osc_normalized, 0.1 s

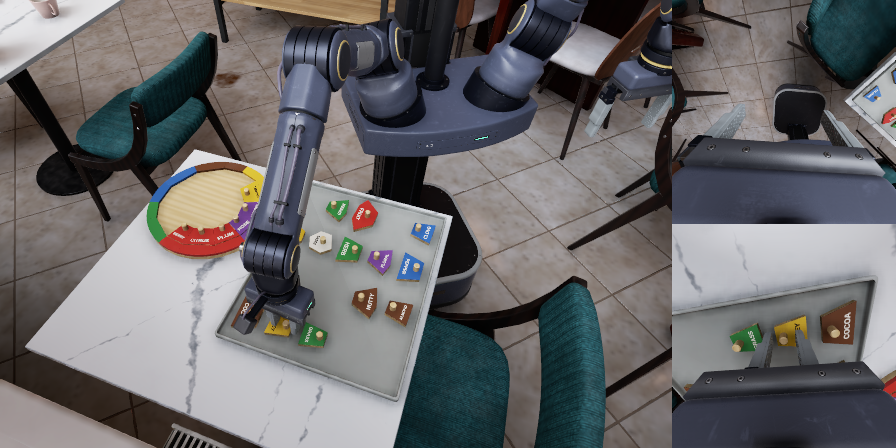R 550 -498 780, 0 0 -100, -61 -80 0, 32. L 418 171 1025, 0 0 -100, 0 -100 0, 110. Base. Camera 944 -489 1532, -62 14 -77, 22 98 0

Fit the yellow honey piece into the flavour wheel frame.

[0.000, 0.000, 0.000, 0.000, 0.000, 0.000, 0.85, 0.000, 0.000, 0.000, 0.000, 0.000, 0.000, -1.00, 0.000, 0.000, 0.000]
